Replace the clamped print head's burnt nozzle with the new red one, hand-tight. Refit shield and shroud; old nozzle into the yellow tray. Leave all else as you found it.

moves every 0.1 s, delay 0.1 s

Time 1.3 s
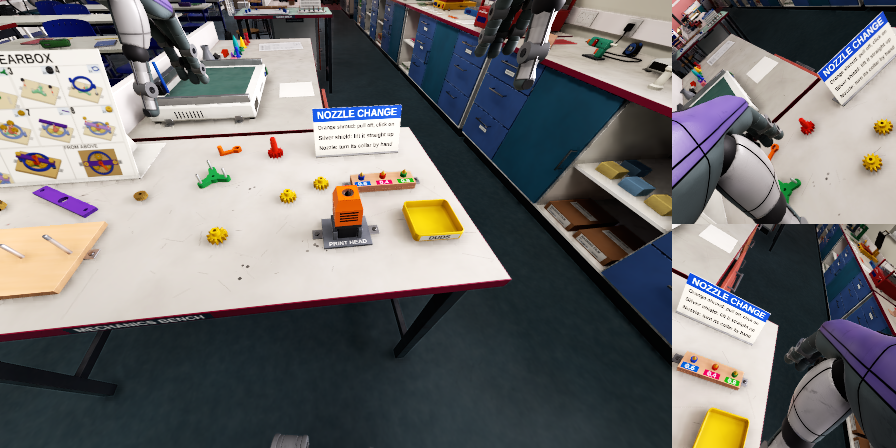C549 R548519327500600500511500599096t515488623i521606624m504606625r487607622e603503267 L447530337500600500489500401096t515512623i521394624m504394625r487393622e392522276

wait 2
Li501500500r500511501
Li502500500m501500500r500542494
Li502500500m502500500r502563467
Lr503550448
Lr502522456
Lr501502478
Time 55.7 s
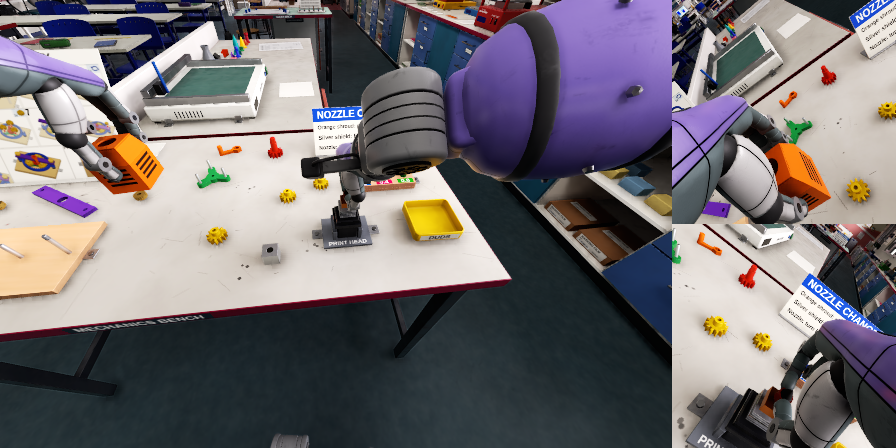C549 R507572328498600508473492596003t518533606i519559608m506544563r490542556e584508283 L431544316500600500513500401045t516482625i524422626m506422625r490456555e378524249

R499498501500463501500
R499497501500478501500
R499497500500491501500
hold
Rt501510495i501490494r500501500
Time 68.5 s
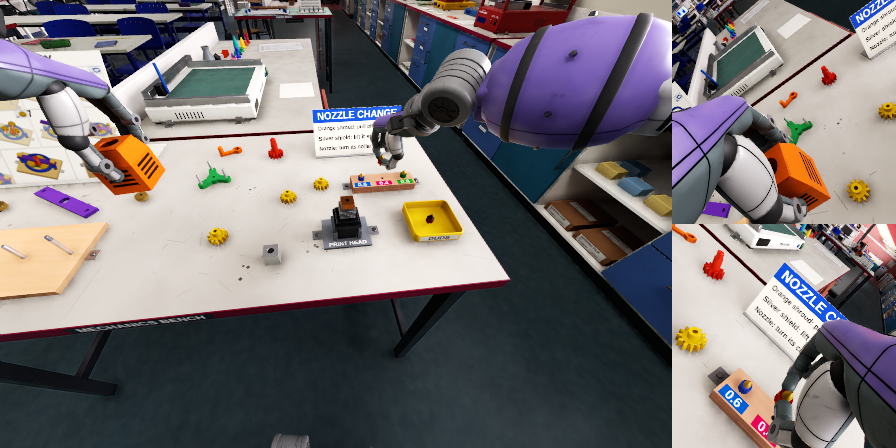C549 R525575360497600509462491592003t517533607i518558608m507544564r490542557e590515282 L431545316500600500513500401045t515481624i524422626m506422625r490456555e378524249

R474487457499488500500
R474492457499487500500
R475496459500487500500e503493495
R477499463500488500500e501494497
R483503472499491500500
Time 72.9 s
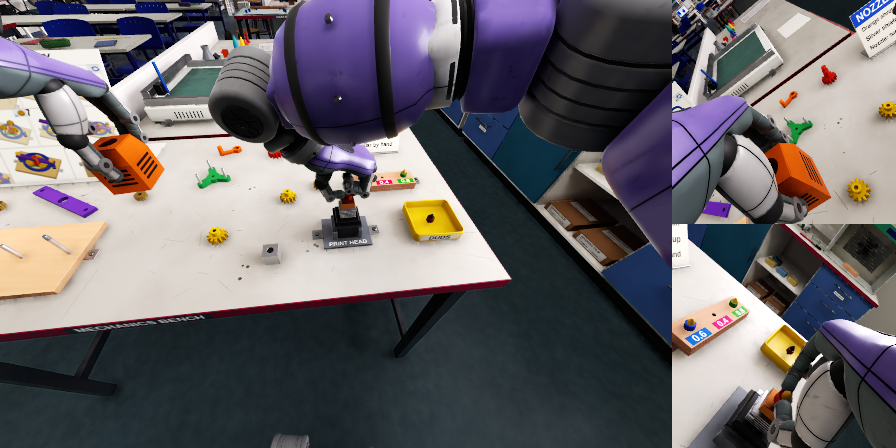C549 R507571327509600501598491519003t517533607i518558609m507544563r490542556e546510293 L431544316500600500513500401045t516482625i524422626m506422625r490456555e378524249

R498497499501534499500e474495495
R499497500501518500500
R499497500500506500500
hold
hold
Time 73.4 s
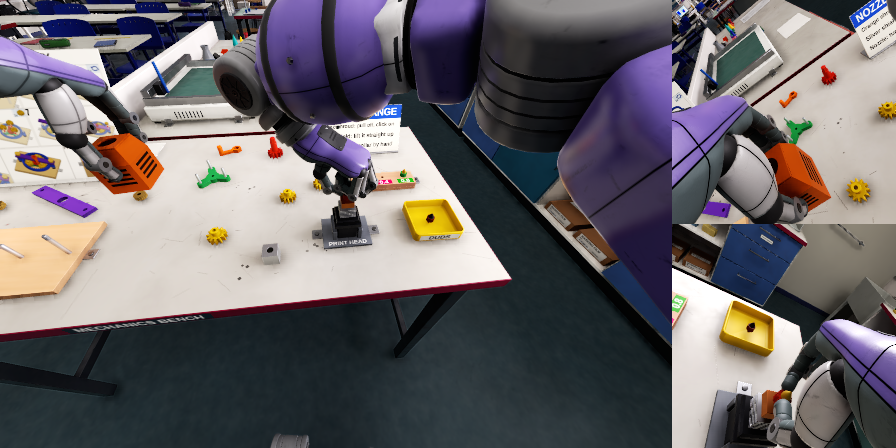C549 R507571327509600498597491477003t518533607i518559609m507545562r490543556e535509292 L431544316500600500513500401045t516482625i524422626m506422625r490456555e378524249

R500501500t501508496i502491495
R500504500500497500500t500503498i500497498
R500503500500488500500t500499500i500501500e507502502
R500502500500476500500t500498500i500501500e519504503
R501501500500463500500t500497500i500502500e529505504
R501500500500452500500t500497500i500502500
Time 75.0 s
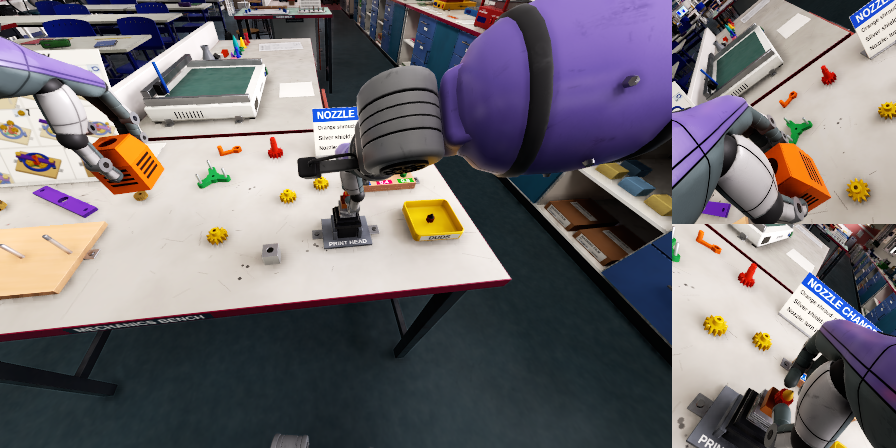C549 R507572328499600508475492596009t518529607i518564608m507543573r490540566e585505282 L431544316500600500513500401045t516482625i524422626m506422625r490456555e378524249

R500501502500484501500i501495500
Rt500497500i500495500
Rt500500499i500498499
Rt501504497i501496497m500501498r500500498
R501501500499502500500t501509495i502493495m500500497r500500497
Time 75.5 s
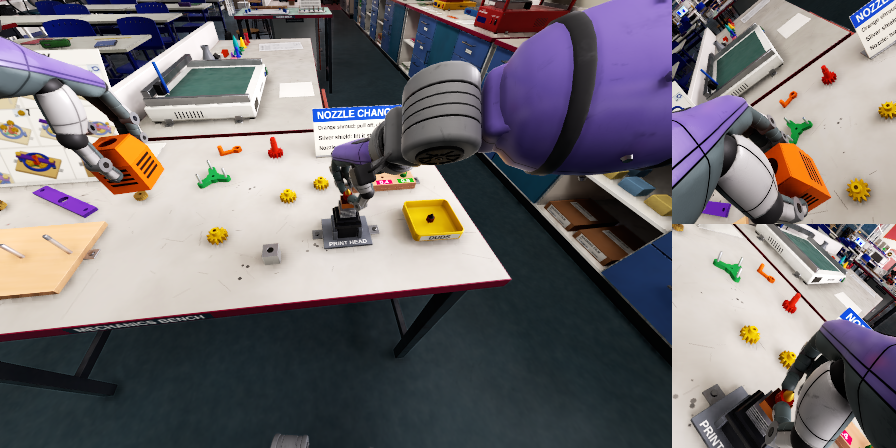C549 R506572328495600508448491585005t518531607i518559608m507543574r490540566e591508279 L431544316500600500513500401045t516482625i524422626m506422625r490456555e378524249

R501501500500512500500m500500497r500500497
R500500500500524500500t500509496i501491496m500500497r500500497
R500500499500537500500m500500497r500500497e471492514
R500501499500546500500t500509496m500500497r500500497
R500501499500550500500m500500497r500500497
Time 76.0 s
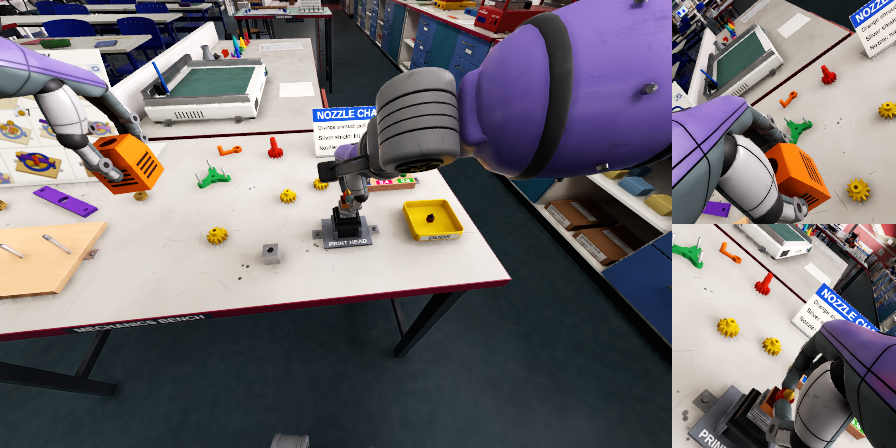C549 R507572328498600508479492598003t518533606i518559608m507544569r490540561e584506283 L431544316500600500513500401045t516482625i524422626m506422625r490456555e378524250

R500501499500551500500
R500501499500551499500m500500497r500501497e448502515
R500501499500552499500
R500501499500552500500e451500506
R499501499500550500500m500501498r500501499e458508505
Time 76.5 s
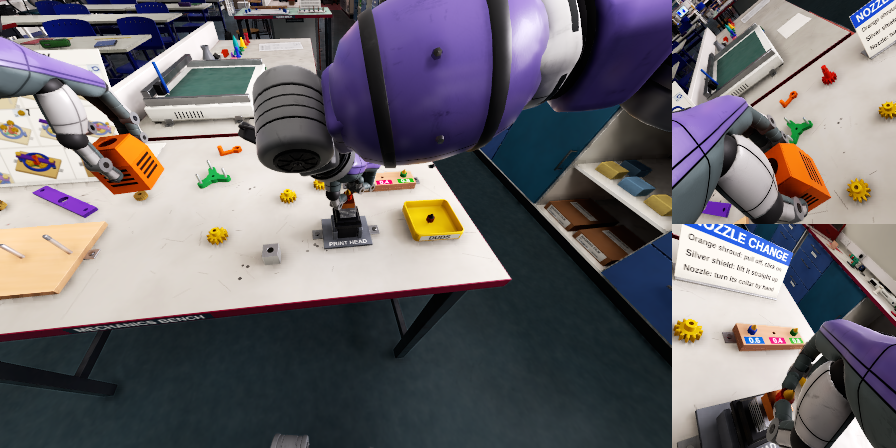C549 R507572328506600506568491573003t518533607i518559608m507544565r490541557e558507292 L431544316500600500513500401045t516482625i524422626m506422625r490456555e378524250

R499500499500551500500
R499501499500550500500t500507496i501493496e465512502
R499501499500541499500t500502499i500497499m500499501e471501497
R499500499500528500500t500499500i500501500r500499501e479497497
R500500500500505500500t500498500i500501500e498500499
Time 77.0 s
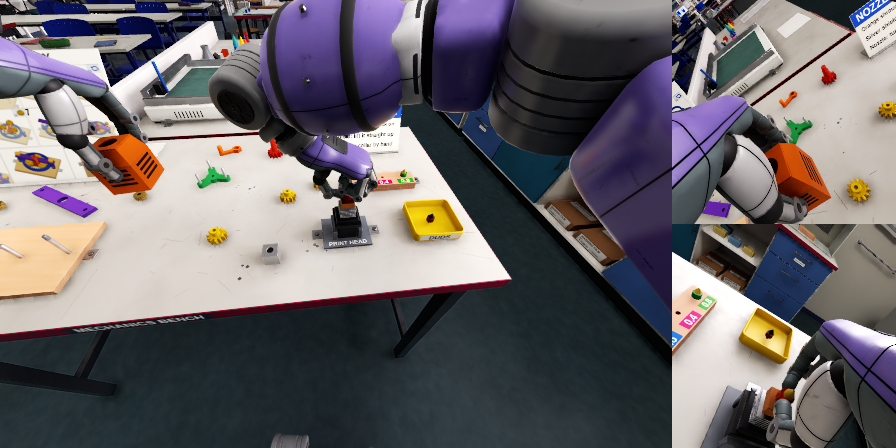C549 R507572327509600499599491492003t518533606i518559608m507544563r490542556e539510292 L431544316500600500513500401045t516482625i524422626m506422625r490456555e378524249

R500499500500481500500t500497500i500502500e512501502
R501499500500463500500t500497501i500502500e526504504
R501499500501453501500t500497500i500503500e535498502
R501499501501450501500t500499500i500504500m500500501
R501498501500448500500m500500505r500499504
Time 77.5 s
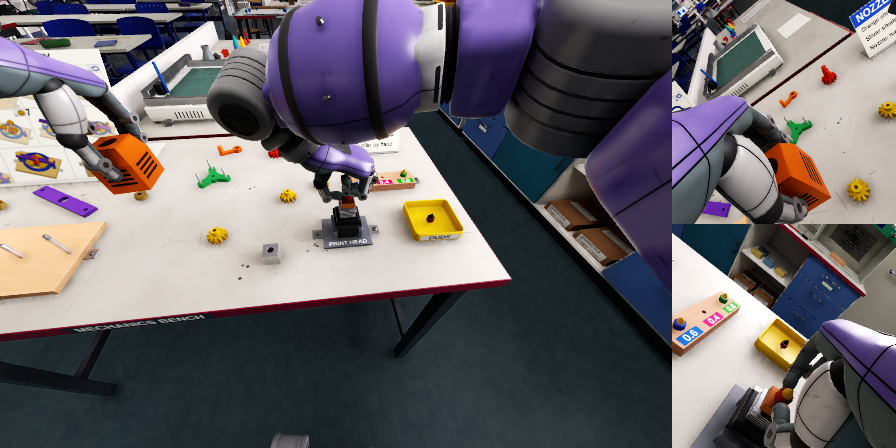C549 R507572327509600502596491528009t518529607i518562608m507543564r490541557e546511293 L431544316500600500513500401045t516482625i524422626m506422625r490456555e378524249

R501500501500450500500t499501500i499501500m500500506r500499506
R501500501500450501500m500500506r500499506
R501500501499449500500m499500505r500500505
R501500501499449500500
R500501501500449501500m500500502
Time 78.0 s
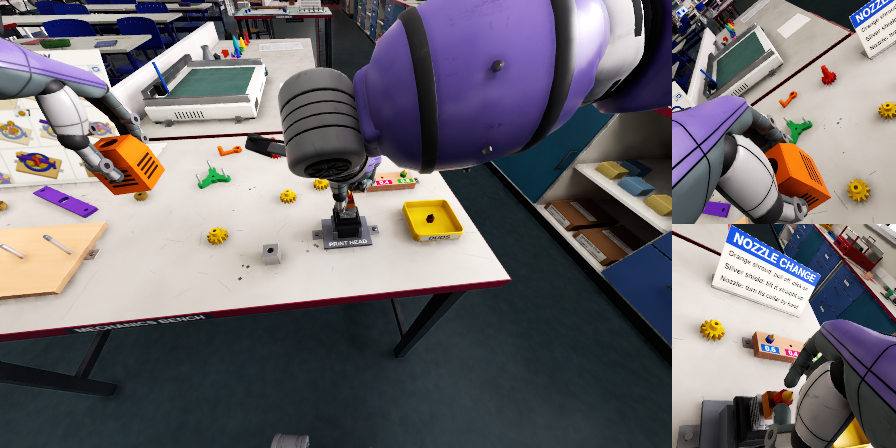C549 R507572328503600508531491595009t517529607i517565608m507543572r490540564e570505289 L431544316500600500513500401045t516482625i524422626m506422625r490456555e378524249

R500502501500451501500t500503500i500496500m500501502r500500501
R500502501500458501500t500505500i501494500
R500501502500469501500
R500501502500483501500i501494499
Rt500499499i500498499
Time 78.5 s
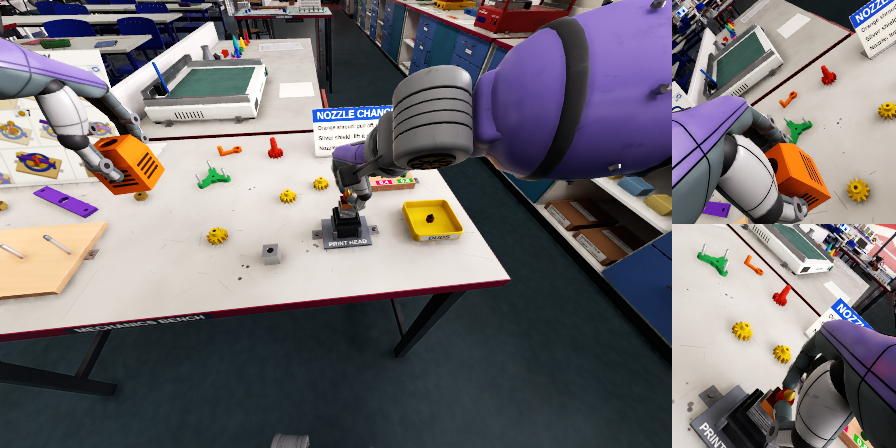C549 R506572328496600508452491587004t517532607i518560609m506544574r490540566e591509280 L431544316500600500513500401045t516482625i524422626m506422625r490456555e378524249

Rt501503497i501495497m500500498r500500498
Rt501507495i502493495m500500497r500500497
Rt501509496i502492496m500500497r500500497
Rt500509496i501491496m500500497r500500497
R500500500500506500500m500500497r500500497e494496502
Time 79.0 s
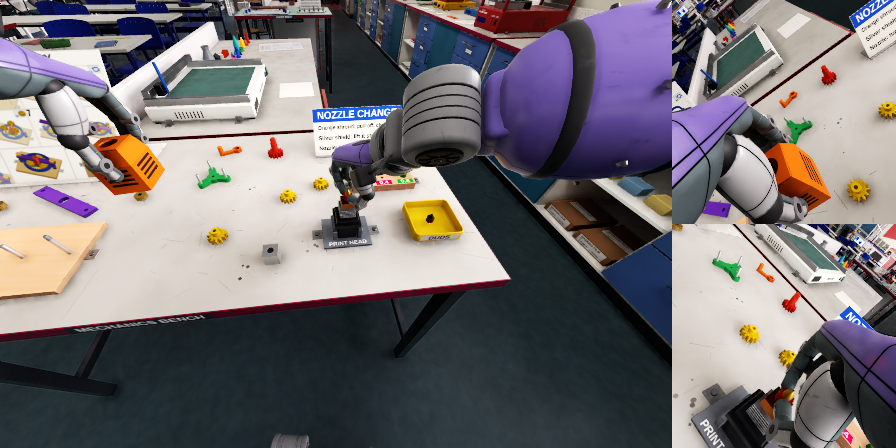C549 R507572328495600508448491585003t518533606i519559608m506544572r490540563e592510280 L431544316500600500513500401045t516482625i524422626m506422625r490456555e378524249

R500501500499517499500m500500497r500500497
R501501500499531499500m500500497r500500497
R501501500500542500500
R500501499500549500500m500500497r500501498e457492519
R500501499500552500500
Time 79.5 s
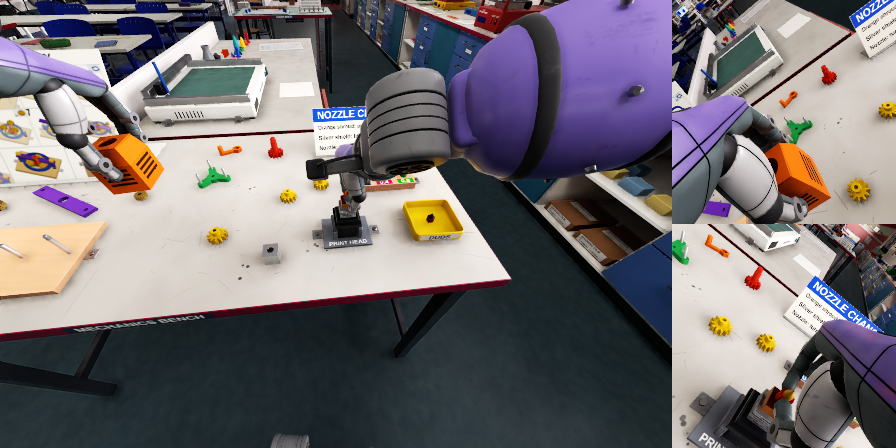C549 R507572328499600508488492599003t518533606i518559608m506544567r490540559e583507284 L431544316500600500513500401045t516482625i524422626m506422625r490456555e378524250

R500501499500552499500m500500497r500501498
R500501499500551499500
R500501499500551499500e449499508
R499501499500551500500m500501499r500502499
R499500499500552500500e462520507
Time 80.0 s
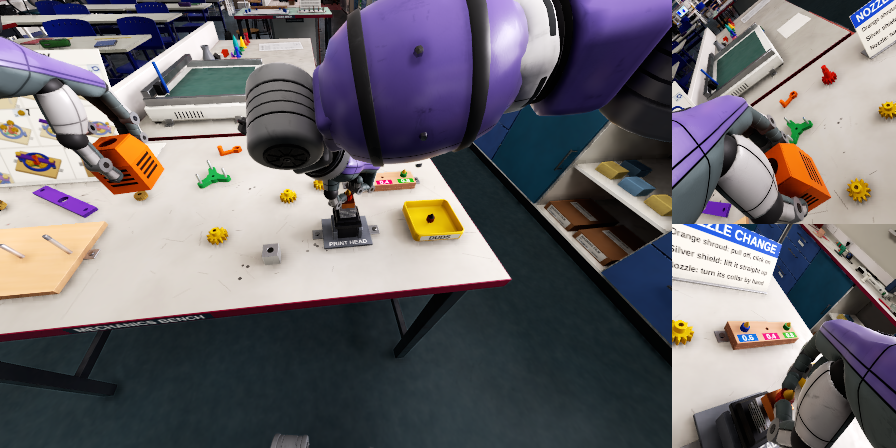C549 R507572327506600505574492567003t518533606i518559608m506544564r490541556e556507292 L431544316500600500513500401045t516482625i524422626m506422625r490456555e378524249

R499501499500551500500e466515503
R499501499500545499500t501505498i501495498e466501498
R499500499500536499500t499500500i500499500m500499500r500499500e473496496
Rt500499500i500501500
R500500500500493501500t500498500i500502500e505500501
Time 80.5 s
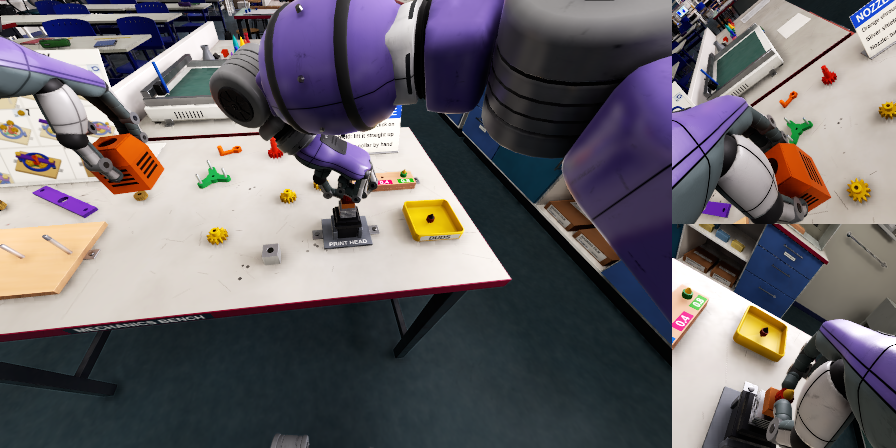C549 R507572327509600498599491486004t518533607i518559609m506545563r490543556e538511292 L431544316500600500513500401045t516482625i524422626m506422625r490456555e378524249

R500499500500472501500t500497500i500502499e519501503
R501499500500457500500t500496501i500503500e531502503
R501498501501450500500t499497500i499503500
R501498501501449501500t499500500i499504500m500500502r500499502
R501499501500448500500t500501499i500502499m500500506r500499505
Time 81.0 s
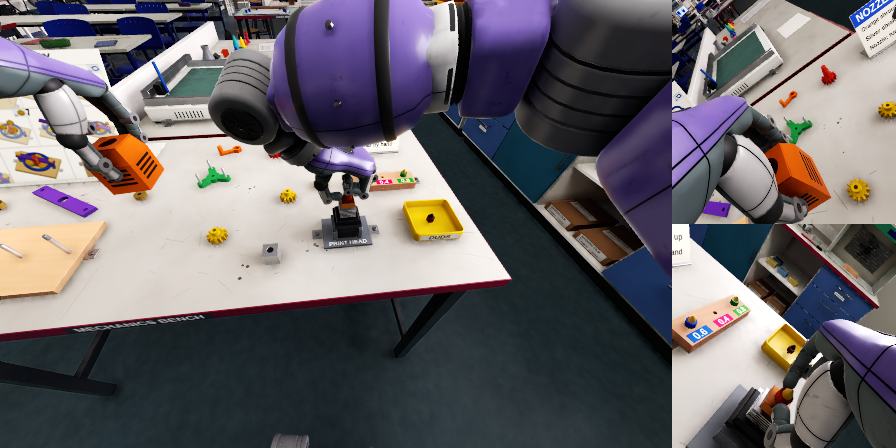C549 R507572327508600503592491537010t518528607i518563608m506544563r490542556e548510293 L431544316500600500513500401045t516482625i524422626m506422625r490456555e378524249

R501500501500450500500m500499507r500498506
R501500501500449500500m500499507r500499506
R501500501500448501500m500500505r500499505
R501501500499450501500r500500504
R500501501499450500500m500501502
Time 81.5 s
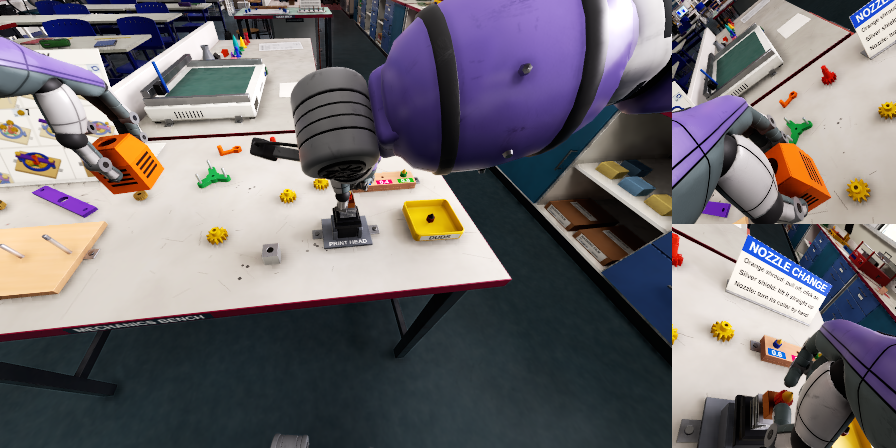C549 R507571328502600509521491597009t518529606i518565607m506543572r490540564e573505288 L431544316500600500513500401045t516482625i524422626m506422625r490456555e378524249

R500502501500454500500t500505500i500495500
R500502501500463501500m500500501e529506485
R500501502500477501500i500495500
R500500502500490501500t500499500i501495500
Rt500497500i501495500
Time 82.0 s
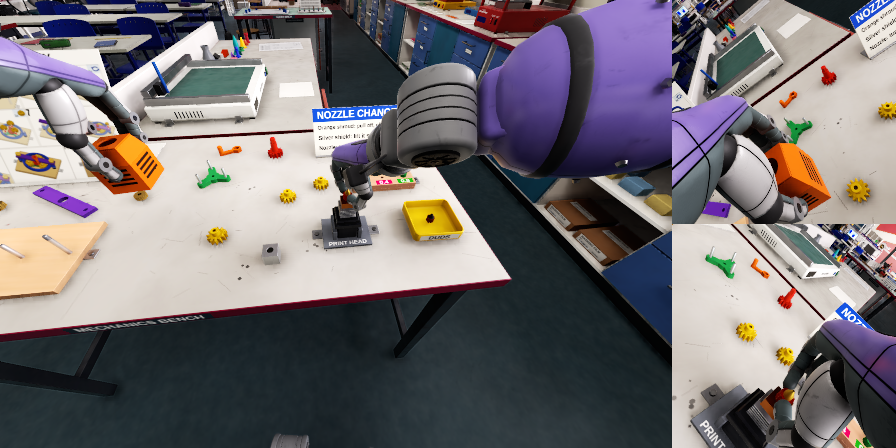C549 R507572328496600508450491586004t518533607i518561608m506544574r490540566e591509280 L431544316500600500513500401045t516482625i524422626m506422625r490456555e378524249

Rt500500499i500498499
Rt500505497i500497497m500500498r500500498
R501501500499506500500t500509496i501494496m500500497r500500497
R501501500499517500500t500509496i501493496m500500497r500500497
R500501500500531500500t501509496i502491496m500500497r500500497
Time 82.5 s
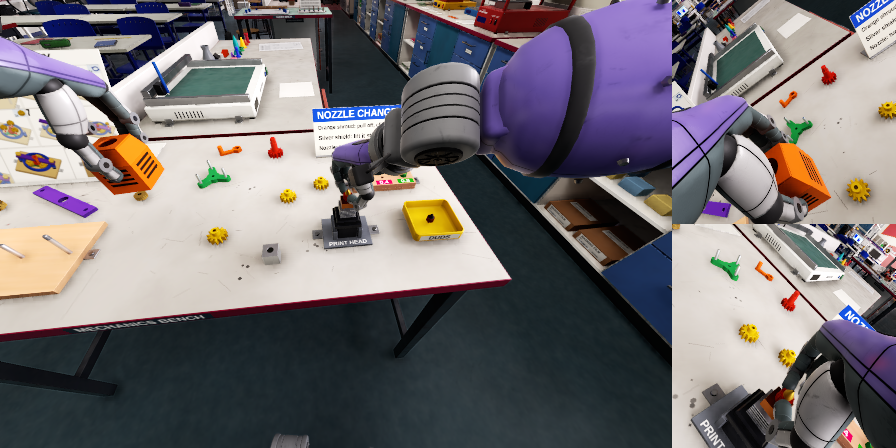C549 R507572328496600507451491587003t518533606i518559607m506544572r490540564e591509280 L431544316500600500513500401045t516482625i524422626m506422625r490456555e378524249

R500501500500543500500m500500497r500500497e465492517
R500501499500549500500m500500497r500500497
R500501499500552499500m500500497r500500497
R500501499500552499500
R499501499500552499500m500500497r500501498
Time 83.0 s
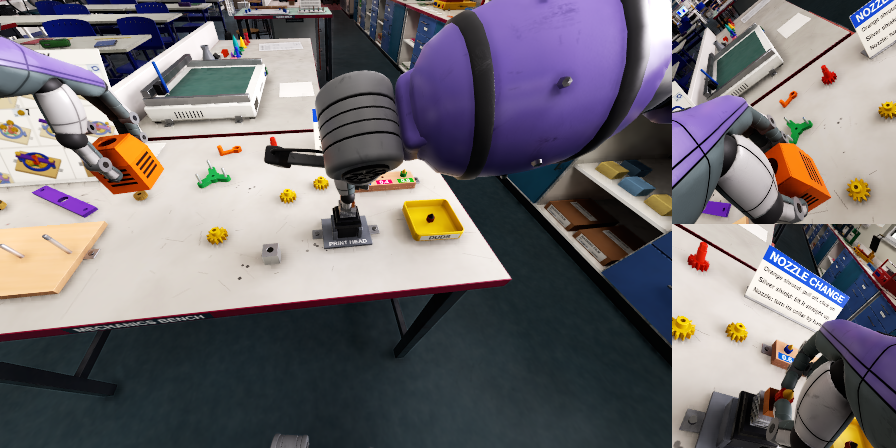C549 R507572328502600508525492596003t518533606i519559608m506544568r490540559e572506288 L431544316500600500513500401045t516482625i524422626m506422625r490456555e378524250

R499501499500551499500e449499508
R499501499500551500500m500500497r500501498e450494503
R499501500500550500500e462516506
R499501500500551500500e466520505
R499501500500546500500t500504498i500495498e466506500
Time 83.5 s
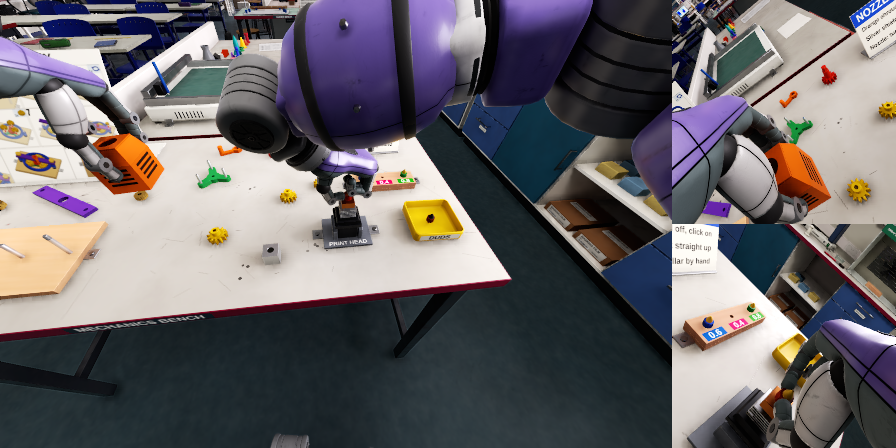C549 R507572327508600503594491534003t518533606i519559608m506544564r490541557e548509293 L431544316500600500513500401045t516482625i524422626m506422625r490456555e378524250

R499501500500537499500t501500500i500499500m500500501r500500501e472497496
Rt500499500i500501500
R500500499500493500500t500498500i500502500e505501501
R501499499500471501500t500497501i500502500e521503504
R501498500500457501500t500496501i500503500e532504504
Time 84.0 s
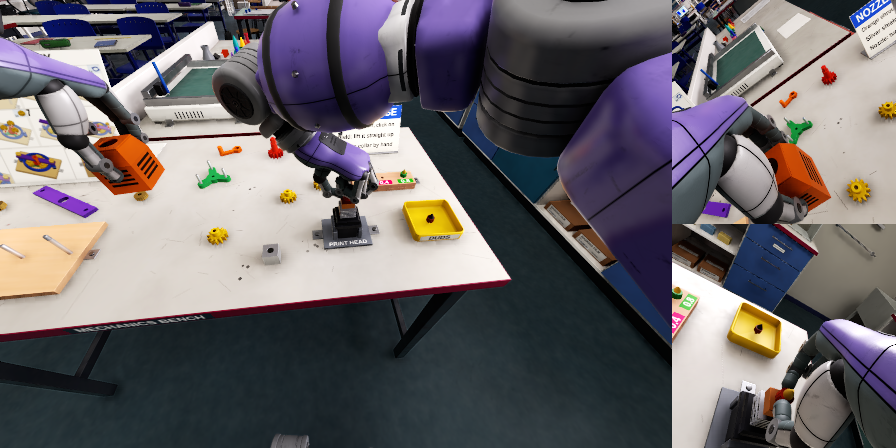C549 R507572327509600499599491489005t518532606i519561608m506544564r490541557e538510292 L431544316500600500513500401045t516482625i524422626m506422625r490456555e378524249

R501498501500451500500t500497500
R501499501500449500500t499499499i499503499m500500504r500499504
R501500501500449500500m500500506r500499506
R501500501500448500500m500500506r500499506
R501500500500449500500m500500505r500500504
